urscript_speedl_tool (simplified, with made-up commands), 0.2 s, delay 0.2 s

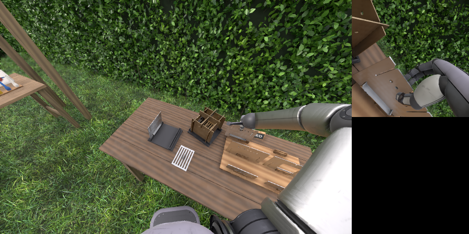R 380 548 410, 17 99 1, 42 -8 90, 25, tips 12 20 104, 20 58 105, 5 58 105, -9 34 55. Base. Camera 1497, 0 75 66, 100 0 0

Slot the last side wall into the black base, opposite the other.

speedl(in_tool([-0.013, -0.004, 0.000, -0.04, 0.23, -0.03]), a=5)
rq_move(176)
set_thumb([0.000, 0.000, 0.000])
set_index([0.000, 0.000, 0.000])
set_middle([0.000, 0.000, 0.000])
set_ring([0.000, 0.000, 0.000])
set_base([0.000, 0.000, 0.00])
